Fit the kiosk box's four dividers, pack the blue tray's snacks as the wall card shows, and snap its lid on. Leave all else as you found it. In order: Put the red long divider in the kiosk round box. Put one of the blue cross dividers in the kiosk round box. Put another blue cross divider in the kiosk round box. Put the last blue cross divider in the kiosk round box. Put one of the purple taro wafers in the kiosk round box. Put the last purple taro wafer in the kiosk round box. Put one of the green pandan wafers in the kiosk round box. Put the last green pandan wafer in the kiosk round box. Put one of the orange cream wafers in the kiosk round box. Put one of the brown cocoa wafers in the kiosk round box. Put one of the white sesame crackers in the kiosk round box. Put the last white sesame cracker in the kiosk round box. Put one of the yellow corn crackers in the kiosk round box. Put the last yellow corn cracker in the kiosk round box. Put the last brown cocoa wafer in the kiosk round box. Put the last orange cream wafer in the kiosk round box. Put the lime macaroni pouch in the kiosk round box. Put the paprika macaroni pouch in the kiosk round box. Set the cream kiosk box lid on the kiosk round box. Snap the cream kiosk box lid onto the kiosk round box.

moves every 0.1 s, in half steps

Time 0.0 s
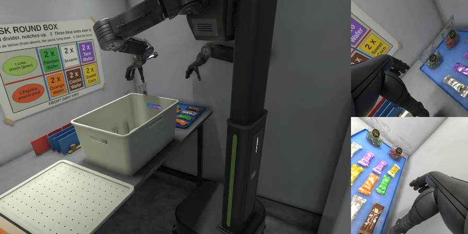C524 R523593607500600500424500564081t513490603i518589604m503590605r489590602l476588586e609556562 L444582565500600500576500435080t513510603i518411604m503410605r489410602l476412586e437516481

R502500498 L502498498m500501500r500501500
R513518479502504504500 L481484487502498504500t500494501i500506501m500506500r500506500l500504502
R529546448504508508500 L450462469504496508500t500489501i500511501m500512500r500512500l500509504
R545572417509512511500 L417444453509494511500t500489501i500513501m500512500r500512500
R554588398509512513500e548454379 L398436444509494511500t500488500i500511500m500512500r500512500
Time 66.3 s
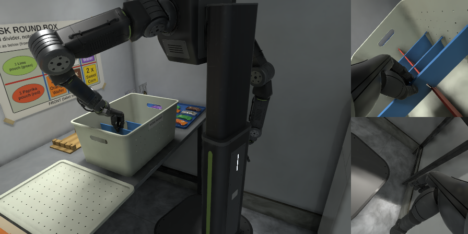C524 R581684521515598486429521567081t513490603i518589604m503590605r489590602l476588586e590564504 L433616482503600501439502421001t513469605i518455606m503456605r489459603l477459591e416521413

L500556500
L500562500
L500562500
L502560500
L502544500
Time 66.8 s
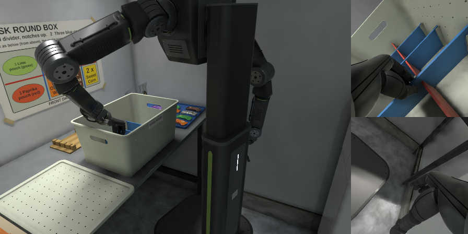C524 R581684521515598486429521567081t513490603i518589604m503590605r489590602l476588586e590564504 L433627483503600501439503421001t513469605i518455606m503456605r489459603l477459591e416529417

hold
hold
hold
hold
Lt500497499i500502499
Lt501500500i500501500r500501500
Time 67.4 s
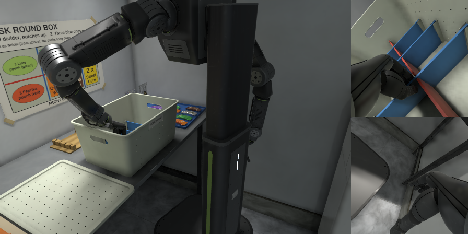C524 R581684521515598486429521567081t513490603i518589604m503590605r489590602l476588586e590564504 L433630483503600501439502421001t513469605i518455606m503456605r489459603l477459591e416531418

Lt500501500i500499500m500499500r500499500l500499500
Lt500502500i500498500m500498500r500498500l500498500
Lt500502500i500498500m500497500r500497500l500497500
L500500500t500503500i500497500m500496500r500497500l500496500
Lt500505500i500492500m500493501r500489500l499490500
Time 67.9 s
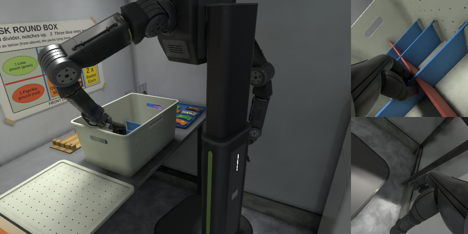C524 R581684521515598486429521567081t513490603i518589604m503590605r489590602l476588586e590564504 L433631482503600500439502421007t513472605i518452606m503452605r489455603l477455591e416531418

Li500494500r500491499l499492500
Li500496499l500494500
Lm500498500r500497500l500495500
Lr500498500
hold
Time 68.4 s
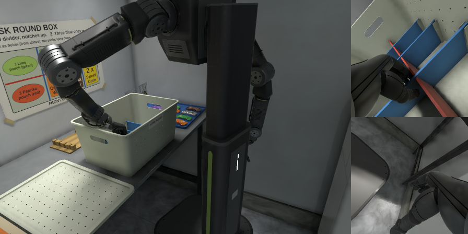C524 R581684521515598486429521567081t513490603i518589604m503590605r489590602l476588586e590564504 L433631482503600500439502421016t513475605i518447605m503447605r489446602l477445591e416531418

L500476500
L500432500
L500392502
L502366502
L502356502
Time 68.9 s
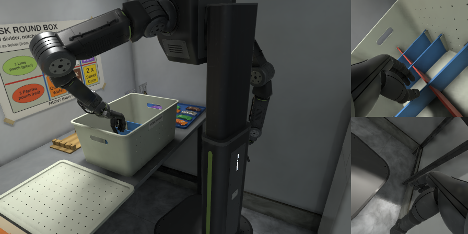C524 R581684521515598486429521567081t513490603i518589604m503590605r489590602l476588586e590564504 L433615482503600501439502421016t513475605i518446605m503446605r489446602l477445591e416522413

L502354502
L502354502
L502354502
L504378500
L504420500
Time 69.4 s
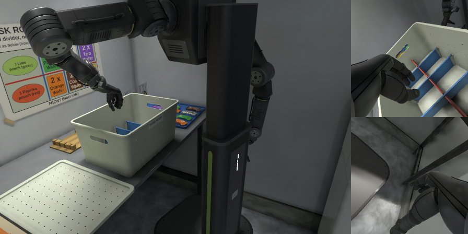C524 R581684521515598486429521567081t513490603i518589604m503590605r489590602l476588586e590564504 L433587482502600501439502421016t513475605i518446605m503446605r489446602l477445591e421508403

hold
hold
hold
hold
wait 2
Li500498501
